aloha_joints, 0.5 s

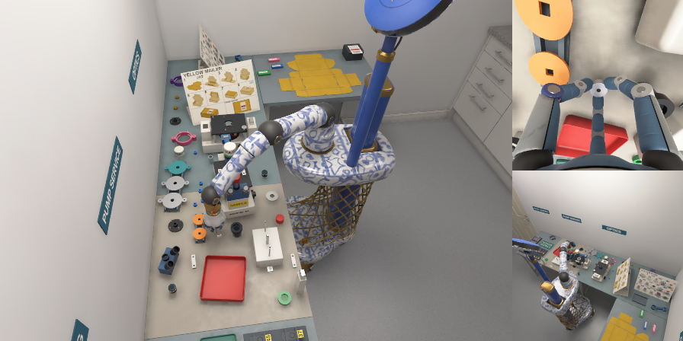R joints -35 68 -4 56 5 55 -132, 577 332 838, 0 0 -100, -95 30 0, 20, tips 0 -16 146, 16 9 146, -15 10 146. Torso joints 592. Base. Camera 511 1114 2093, -9 -66 -75, -99 14 0
[-0.608, 1.192, -0.078, 0.986, 0.083, 0.963, -2.307, 0.14, 0.000, -0.016, 0.146, 0.016, 0.009, 0.146, -0.015, 0.010, 0.146, 0.592, 0.000, 0.000, 0.000]

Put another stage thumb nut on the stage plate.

[-0.599, 0.959, -0.073, 1.019, 0.054, 1.163, -2.261, 0.03, 0.000, 0.005, 0.134, -0.011, -0.006, 0.127, 0.011, -0.007, 0.127, 0.592, 0.000, 0.000, 0.000]
